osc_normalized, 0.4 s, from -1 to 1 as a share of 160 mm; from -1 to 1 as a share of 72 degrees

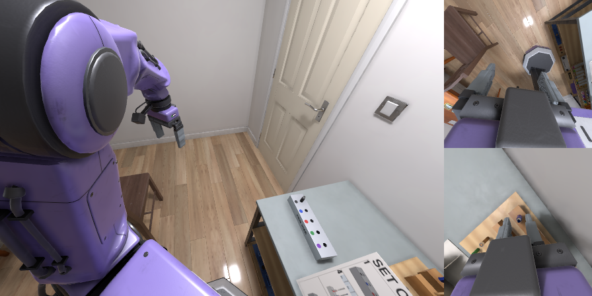R 580 -597 126, 33 8 -94, 23 -97 0, 32. L 382 411 422, 0 0 -100, 0 -100 0, 94. Base. Camera 122 42 756, 63 37 -68, 51 -86 0

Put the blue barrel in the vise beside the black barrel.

[0.001, -0.001, -0.242, 0.000, 0.000, 0.000, 0.31, 0.000, 0.000, 0.000, 0.000, 0.000, 0.000, -1.00, 0.000, 0.000, 0.000]
